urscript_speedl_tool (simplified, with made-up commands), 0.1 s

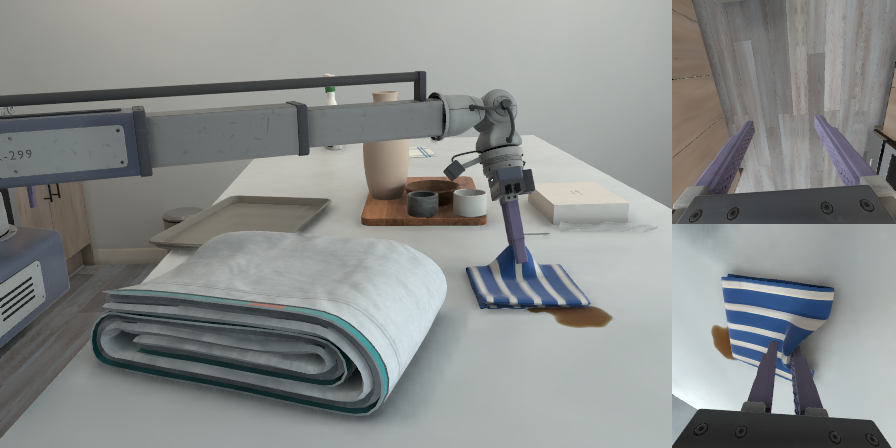R 278 337 952, 11 92 -39, 6 38 92, 16. L -827 358 1553, 0 100 0, -100 0 4, 80. Camera 377, -1 28 96, 100 4 0

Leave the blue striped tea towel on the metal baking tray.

right: speedl(in_tool([-0.064, -0.125, 0.061, 0.02, 0.10, 0.24]), a=5)
right: rq_move(254)
left: speedl(in_tool([0.002, -0.004, -0.002, 0.00, 0.00, 0.00]), a=5)
left: rq_move(0)
